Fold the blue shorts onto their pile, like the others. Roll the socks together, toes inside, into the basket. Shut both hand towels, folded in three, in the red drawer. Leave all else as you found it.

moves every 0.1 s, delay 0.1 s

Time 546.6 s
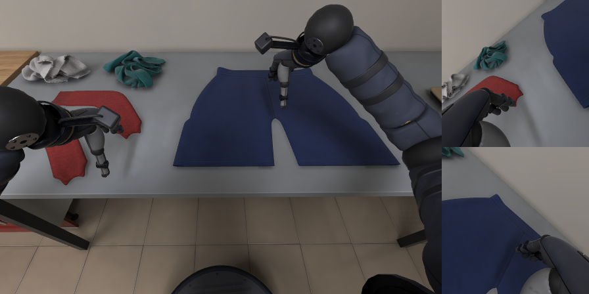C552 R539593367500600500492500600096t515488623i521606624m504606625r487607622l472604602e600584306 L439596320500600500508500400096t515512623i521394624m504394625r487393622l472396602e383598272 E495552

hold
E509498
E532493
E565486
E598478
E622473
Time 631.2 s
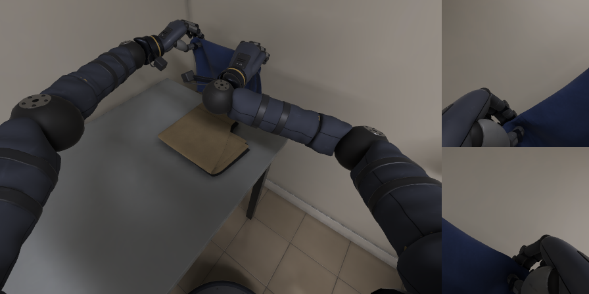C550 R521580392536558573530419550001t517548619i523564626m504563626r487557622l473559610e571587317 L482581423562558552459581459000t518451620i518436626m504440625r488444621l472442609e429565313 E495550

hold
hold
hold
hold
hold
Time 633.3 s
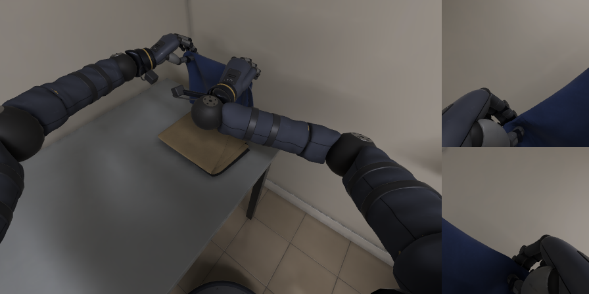C550 R514589383534563570533422554001t517548619i523564626m504563626r487557622l473559610e566592316 L475589414560563550456578456000t518451620i518436626m504440625r488444621l472442609e409567307 E495550

R490513486499500501500e492514494 L489514486499500501500
R490515486499500501500e489519491 L490515487499500501500
R490515486499500501500e490517492 L490515487499500501500
R490515487 L490516487499500501500
R490516487499500500500 L490516487
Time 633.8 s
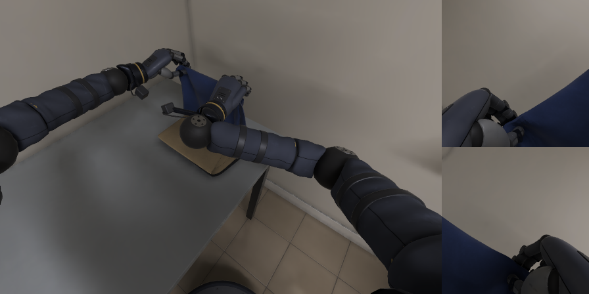C550 R508597375533565568534424556001t517548619i523564626m504563626r487557622l473559610e561600312 L469598406559565548454576454000t518451620i518436626m504440625r488444621l472442609e400571301 E495550

R490517487 L490516487499500501500
R490517487499500501500e491514491 L491516487
R491516487e490519487 L491516488
R491516488499500501500e489521485 L490517488499501501500
R491517488e489520484 L490517488
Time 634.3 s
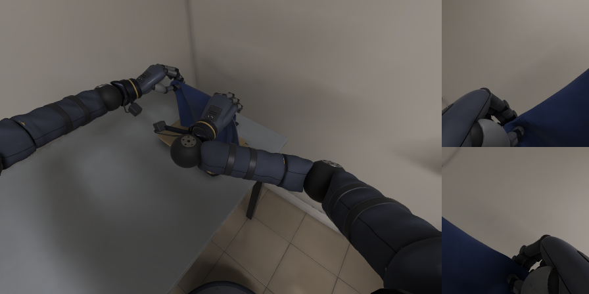C550 R502607369532567567535426557001t517548619i523564626m504563626r487557622l473559610e556609306 L463607400558566547453575453000t518451620i518436626m504440625r488444621l472442609e394575296 E495550

R491517488499500500500e489520483 L491517487499500501500
R491517487499500501500e488520482 L491517487
R491517487499500501500e488519481 L490517488499500501500
R491517488498500501500e488517480 L491516488499500501500
R490517488e488516479 L491517488499500502500
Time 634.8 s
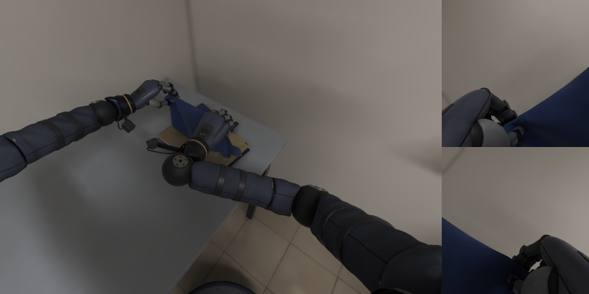C550 R497616362532569566535427559001t517548619i523564626m504563626r487557622l473559610e549619296 L458617393557568546451573452000t518451620i518436626m504440625r488444621l472442609e389580290 E495550

R491517488499500501500e488515480 L491517488498500502500
R491517488499500501500e490512484 L491517488
R491517488498500501500e492508489 L491517488499500501500
R491517488498500501500e493505492 L491517488498500501500
R492516489e496501497 L491515490
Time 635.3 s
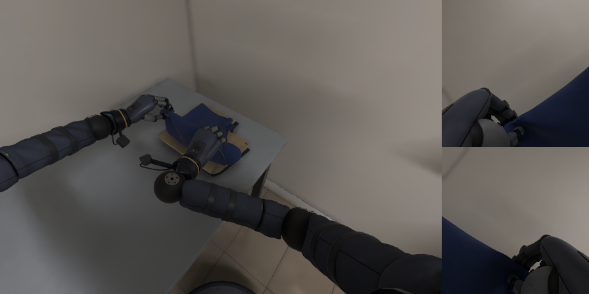C550 R492626355530571563537430561001t517548619i523564626m504563626r487557622l473559610e544625288 L453626386555571545450570450000t518451620i518436626m504440625r488444621l472442609e385583285 E495550

R493514490499500501500e498497502 L493514491499500501500
R494510493e498497504 L494511493499500502500
R496508494498500501500e498498503 L496509494
R498505497e499499502
R500501499 L500501499
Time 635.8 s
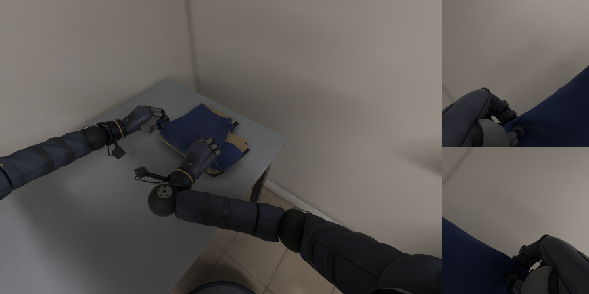C550 R488633351529573562538432563001t517548619i523564626m504563626r487557622l473559610e544624289 L450633382553573543448568448000t518451620i518436626m504440625r488444621l472442609e384585283 E495550

hold
hold
R502494503501500500500 L502494503
R505488507 L505487507501500499500
R508482510501500499500e502499501 L508482510
R510479512502500499500e501504495 L509479513501500499500
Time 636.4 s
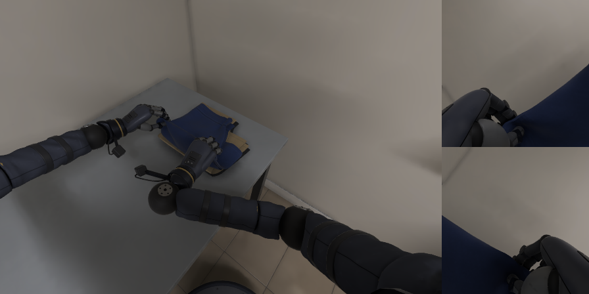C550 R490629353529572562537431562001t517548619i523564626m504563626r487557622l473559610e545624290 L451629384554572544449569449000t518451620i518436626m504440625r488444621l472442609e385583285 E495550

R511475515503500499500e501503496 L511474515502500498500
R512473517503501498500 L512473516502500498500
R513472517 L512472518502500498500
R514472518502500499500 L513472518502500498500
R514472517503500499500 L514472518502500498500
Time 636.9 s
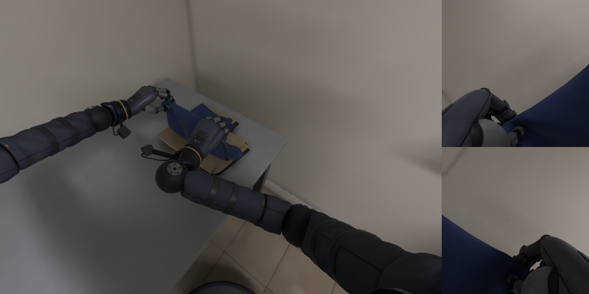C550 R496615362532569565536428559001t517548619i523564626m504563626r487557622l473559610e547622293 L458615393556569546451572452000t518451620i518436626m504440625r488444621l472442609e390577292 E495550

R514472517503500498500 L514472517502500498500
R514472517503500498500 L513472517502500498500
R514472518503500499500e510487515 L514472518502499498500
R514472518503500499500e510486515 L515472518502499498500
R515473518502500499500e510487513 L515473518502500498500
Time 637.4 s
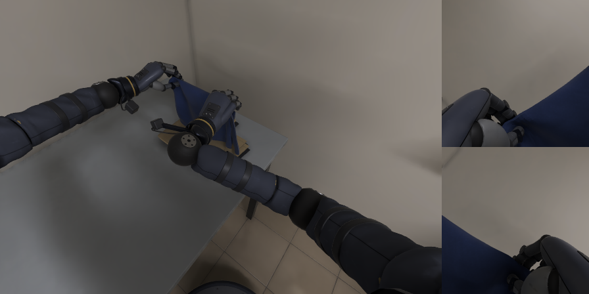C550 R504599372533565568534424556001t517548619i523564626m504563626r487557622l473559610e552615301 L465600403559565548454576454000t518451620i518436626m504440625r488444621l472442609e397571299 E495550

R516475518502500499500 L515474519502500498500
R516476519503500498500 L515476520502500499500
R517478521e514484514 L516478520502500498500
R517481521502500499500e515484513 L517480521503499498500
R517484521503500499500e513488508 L517484521
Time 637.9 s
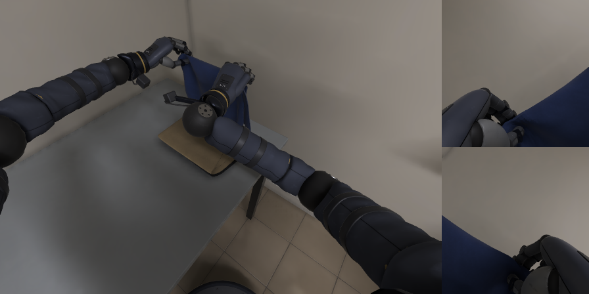C550 R513586383535562571532421553001t517548619i523564626m504563626r487557622l473559610e558607308 L474586414561561550456579457000t518451620i518436626m504440625r488444621l472442609e411566308 E495550

R516488519 L516487520502500499500
R513490516502500499500 L513491516502500498500
R510493512 L510494512
R505496506 L505496507
R501498501
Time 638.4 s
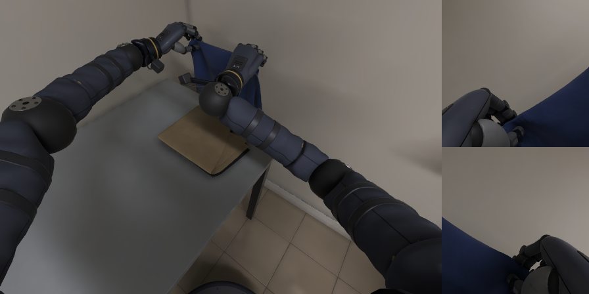C550 R520581392536559572531419551001t517548619i523564626m504563626r487557622l473559610e561604309 L481581423562559552458581459000t518451620i518436626m504440625r488444621l472442609e429565313 E495550

hold
R499500498 L498500499
R500504499 L499504499
R500508499 L500508499
R500511499 L500511499
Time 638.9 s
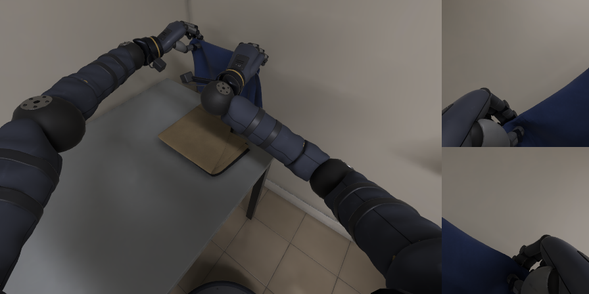C550 R521582392536559572531419550001t517548619i523564626m504563626r487557622l473559610e562605309 L481583423562559552458581459000t518451620i518436626m504440625r488444621l472442609e429567313 E495550

R499514498 L499513499
R497515495 L497514496499500500500
R495515492499500501500 L495515492499500501500
R492514490498500501500 L491514489499500502500
R490514488498500501500e497505496 L490514488
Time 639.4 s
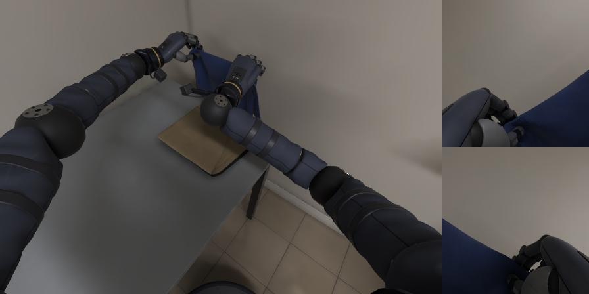C550 R519591390535560572531420552001t517548619i523564626m504563626r487557622l473559610e561609306 L480590421561560551457580458000t518451620i518436626m504440625r488444621l472442609e423570311 E495550

R491514488 L491515489499500501500
R493515490499500501500 L493515490499500501500
R493515490499500501500 L493515490499500501500
R493515490499500501500 L493516490499500501500
R493515490 L492515490499500501500
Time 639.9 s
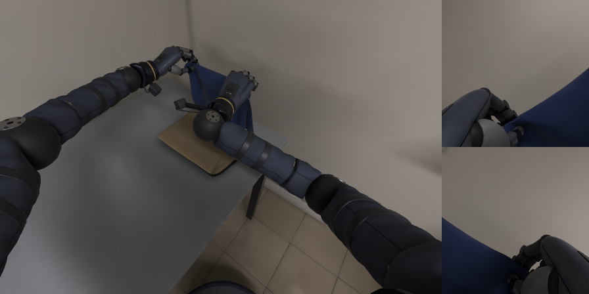C550 R514599384534562570532422553001t517548619i523564626m504563626r487557622l473559610e559613303 L475599415560562550456578456000t518451620i518436626m504440625r488444621l472442609e414574307 E495550

R493515490499500501500 L492515491
R492515490 L493515490499501501500
R492515490499501500500 L493514490
R492514489498501500500 L492514489499500501500
R492513489498500501500 L491514489
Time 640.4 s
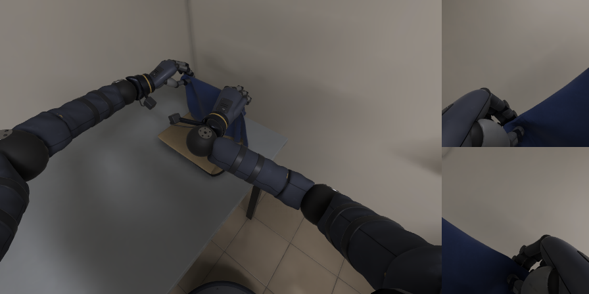C550 R510608379534564569533423555001t517548619i523564626m504563626r487557622l473559610e556617299 L471608410559564549454577455000t518451620i518436626m504440625r488444621l472442609e408578304 E495550

R492513489 L491513489499500501500
R492514488499500501500 L492513488
R492513488 L492512488499500501500
R491513488499500501500 L491512488499500501500
R490512488 L490513488499500501500
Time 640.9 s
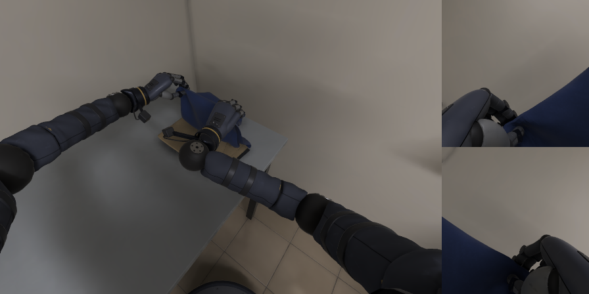C550 R505616373533566567534425557001t517548619i523564626m504563626r487557622l473559610e553621295 L466615403558566548453575453000t518451620i518436626m504440625r488444621l472442609e401582299 E495550

R491512488499500500500 L491513488
R491513488499500500500 L491513488499500501500
R491512488499500501500 L491512489
R491512488499500501500 L491512488499500501500
R491513488498500501500 L491512488499500501500
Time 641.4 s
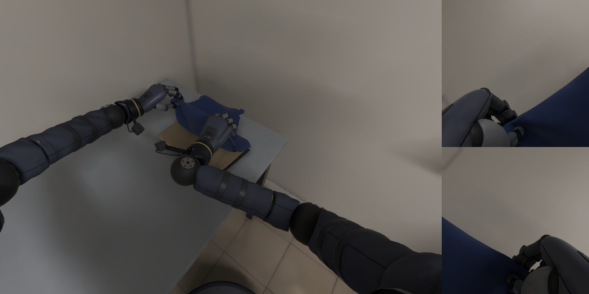C550 R500623366532568566535427558001t517548619i523564626m504563626r487557622l473559610e550624290 L461623397557568547452573452000t518451620i518436626m504440625r488444621l472442609e395585294 E495550

R491512488 L490512488499500501500
R491512488499500501500 L491512488498501501500
R491512488498500501500 L491512488
R491512488498500501500 L491511488499500501500
R491511488 L491511489499500502500
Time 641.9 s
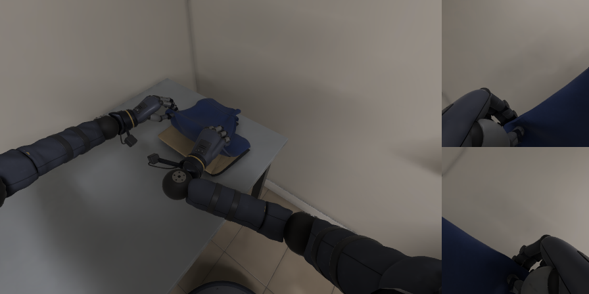C550 R495629360531570564536429560001t517548619i523564626m504563626r487557622l473559610e547626287 L456629391556570545450572451000t518451620i518436626m504440625r488444621l472442609e392586290 E495550

R492509489499500501500e496500500 L492509490499500501500r500501500
R494507492e499497505 L494508492499500501500
R496506495e499497505 L496506494
R498503497499500500500 L498503497
hold
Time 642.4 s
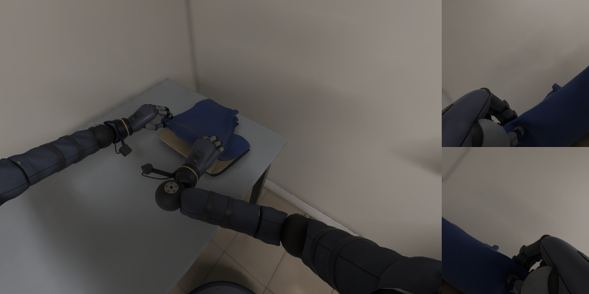C550 R491634355530571563537430561001t517548619i523564626m504563626r487557622l473559610e545626287 L452634386554572544449570450000t518451620i518436626m504440625r488444621l472442609e388587286 E495550

hold
hold
hold
R499502498 L499501498
R498504496 L497503496
R496506494501500500500e498500499 L495506494
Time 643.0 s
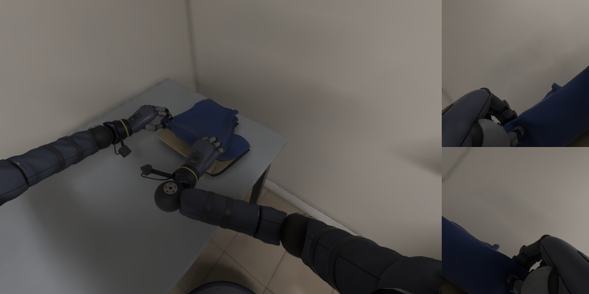C550 R491635355530572563537431562001t517548619i523564626m504563626r487557622l473559610e544626286 L452635385554572544449570450000t518451620i518436626m504440625r488444622l472442609e388588286 E495550

R494507492e497499501 L494507492501500499500
R494508491501500500500e496499501 L494508492
R495508491501501499500e496499501 L494509491501500499500
R495508491e496498501 L494508491
R494508492501500500500e496498501 L494508492501500499500
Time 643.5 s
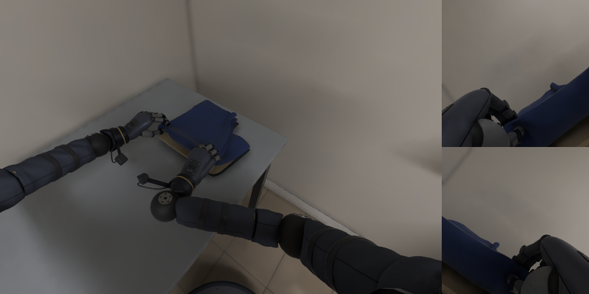C550 R488638351531570564537429560001t517548619i523564626m504563626r487557622l473559610e543626287 L449638382555570545450571451000t518451620i518436626m504440625r488444622l472442609e386590282 E495550

R495506493e497498502 L496506493
R497503495e498498503 L497504495
R499501498500500499500 L499502498
R500501499 L500501499
R500500499500500500500
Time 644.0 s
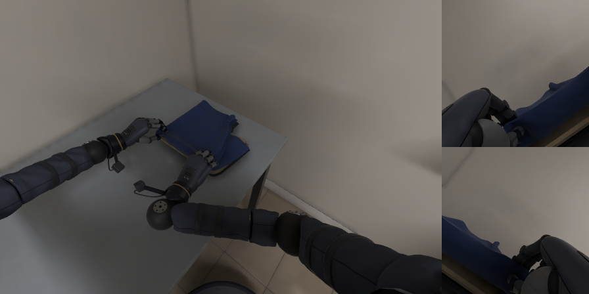C550 R486641348532569565536428559001t517548619i523564626m504563626r487558622l473559610e542625288 L447642379556569545450572451000t518451620i518436626m504440625r488444622l472442609e385592280 E495550

hold
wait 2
R500499499t501516492i498481494m500490496 L499499500t501481490i502522492
R500499499499500501500t501514494i498483494m500491496 L499498499499500501500t499495498i502514496m500504498r500497500l500497500
R500498499t500507497i498486496m500493497r500501500l500501500 L499498499t497511503i502505499m500499500r500494500l500494500
R500498499499500501500t499494502i499494498m500498498r500505500l500505500 L500497499499500501500t496517504i501501499m500497500r500493500l500493500
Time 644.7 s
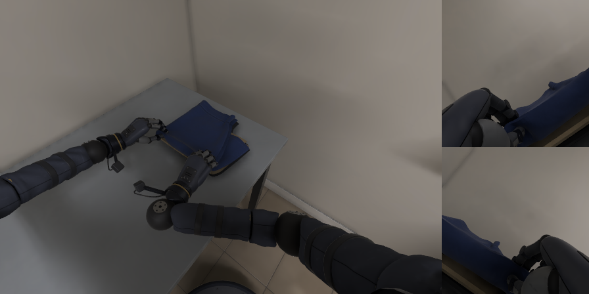C550 R486641348531570564536429560002t517547620i522564626m504563626r487558622l473559610e542625288 L447641379555570545450571451000t519453621i520437626m504440625r488442622l472441609e385592280 E495550

R499498499498500501500t498482504i499502499m500503499r500509500l501507500 L500497499499500501500t496521503i501495499m500493500r500492500l500492500
R499498499i499501500m500501500r500506500l500506500 L500498499499500501500t497514502i500496500m500497500r500497500l500496500
R500497499499500501500t499479502i499510501m500509501r500509500l499510500 L500499499499500501500t499511500i500492500m500492500r500492500l500492500
R500498499499500501500t500492500i500504500m500503500r500503500l499505500 L500498499499500501500t500503500i500496500m500497500r500496500l500496500
R500498499t500491500i500509500m500509500r500509500l500510500e500497504 L500498499499500501500t501506499i500491500m500491500r500491500l500491500
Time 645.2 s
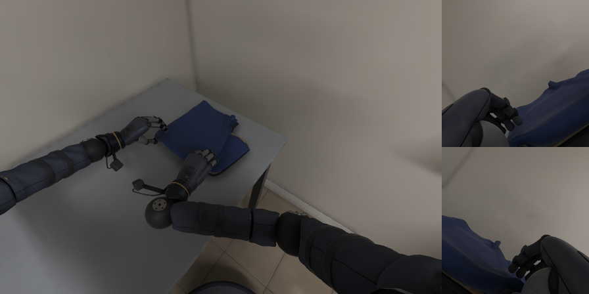C550 R486640347529572562538431562031t515523624i521569626m504569626r487569622l472571610e542625288 L447640378554572543449569449031t515477624i521431625m504431625r488430622l472429609e384590280 E495550

R499498499499500501500t500499500i500502500m500502500r500503500l500503500e500496506 L500498499499500501500t500502500i500496500m500496500r500496500l500496500
R500498500498500501500t500492500i500509500m500510500r500510499l500509499e500497504 L499498500499500501500t500508500i500491500m500491500r500491500l500491500
R500498499498500501500t500498500i500503500m500503500r500503499l500503499e500499502 L499498499499500502500t500504500i500496500m500496500r500496500l500496500
R498498497497498501500t500494500i500507500m500506500r500506500l500506500e502499503 L498498497497500503500t500506500i500495500m500495500r500495500l500495500
R496499494495496502500t500497500i500503500m500502500r500502500l500503500 L496499494496500504500r500497500l500497500
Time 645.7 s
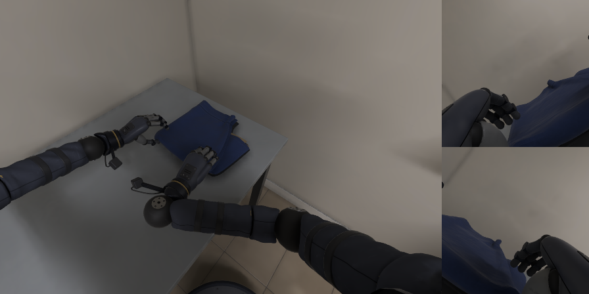C550 R485639347528575560538434564044t515517624i521576626m504577625r487577621l472579609e542624289 L446640378552575542447566448046t515484624i521422625m504422625r488422622l472420609e383588280 E495550

R495499492493494504500t500496500i500504500m500504500r500504500l500504500 L494498492495500505500t500503500i500497500m500497500r500497500l500497500
R494498490492493504500 L494498490493500506500t500503500i500497500m500497500r500497500l500497500
R493497490491491504500t500498500i500502500m500503500r500503500l500502500e507507491 L493497490493499507500m500498500
R492497490491488504500t500498500e508510486 L492496490493498507500
R493496490491487503500 L492495490493497507500
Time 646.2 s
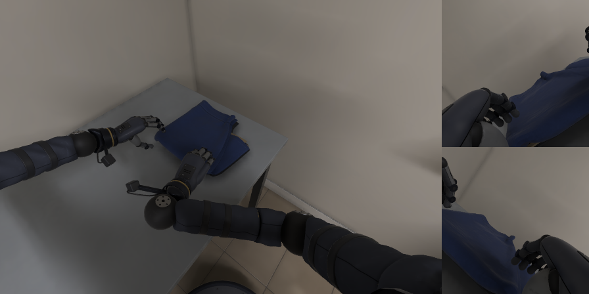C550 R481639341513585551530448580054t515513624i521581626m504582626r487582621l472584609e546627286 L442639372542585532440552439055t515488624i521418625m504418625r488418622l472415609e378575279 E495550

R494494491492487503500 L494494491493497506500
R494493493492486503500 L495494493493496506500
R495493494492486502500 L494493493494496506500
R497491494493486501500 L493491493495495505500
R499490494494485500500e517493512 L491490493495494504500
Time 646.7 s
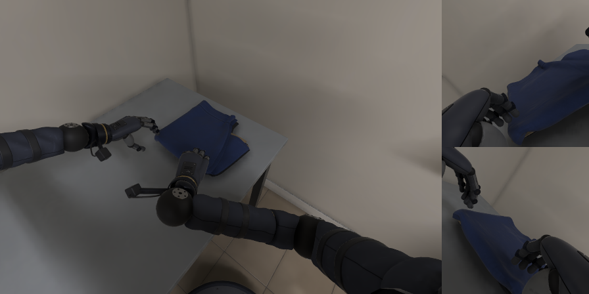C550 R477635336497592538509462592055t515512624i521581626m504582625r487583621l472584609e552627287 L438635367530592525441538429055t515488624i521418625m504418625r488418622l472415609e376561279 E495550

R502488493494485500500e519491514 L489487495495493504500
R505486492494485500500e519493509 L488486497495493503500
R507485492495486500500e518494506 L487485498496493503500
R507485493496488500500 L487486498496494503500
R506488495496490500500 L489488499497495502500
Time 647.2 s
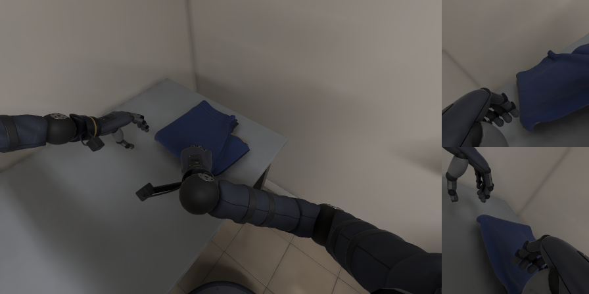C550 R479628332489596527484471594055t515512624i521581626m504582625r487583621l472584609e562623292 L430628365521596520449529419055t515489624i521418625m504418625r488418622l472415609e376545279 E495550

R506491497497493500500 L492490500498497502500
R504495498 L495495501
R501498499500499500500 L499498501499499500500
hold
hold
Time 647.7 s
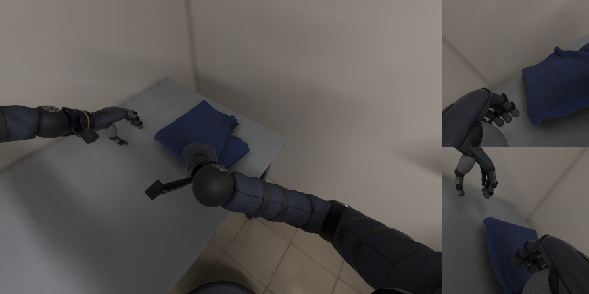C550 R481625331487596524477474594055t515512624i521581626m504582625r487583621l472584609e565622293 L428625365519596519452526416055t515489624i521418625m504418625r488418622l472415609e378540279 E495550

hold
L501500500
L504500500501501500500
L507500501
L511499502502500499500
L515498503502501498500
L517499503503501497500
